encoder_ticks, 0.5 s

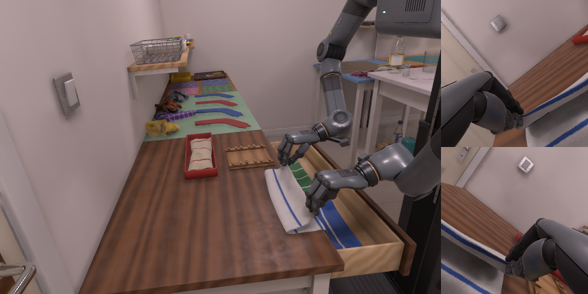R joints 15 38 -89 87 -58 -68 125, 402 -75 865, 50 2 -87, 87 3 50, 0, tips 15 37 125, 24 51 125, 6 53 126, -13 47 121. L joints 36 49 -118 93 -46 -80 145, 396 178 868, 50 2 -86, -86 -2 -50, 0, tips 15 -39 124, 24 -52 125, 6 -51 125, -13 -48 121. Torso joints 869. Base. Camera 632 783 1325, -1 -91 -41, -100 5 -8
2222,2477,1031,3033,1384,1278,3476,0,15,37,125,24,51,125,6,53,126,-13,47,121,2454,2606,711,3105,1522,1143,3700,0,15,-39,124,24,-52,125,6,-51,125,-13,-48,121,869,0,0,2048

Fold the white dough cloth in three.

2198,2427,1003,2922,1283,1226,3570,0,20,68,111,23,35,117,6,41,120,-13,48,121,2392,2542,705,2995,1460,1075,3753,0,20,-69,111,23,-33,117,6,-42,120,-13,-48,121,869,0,0,2048
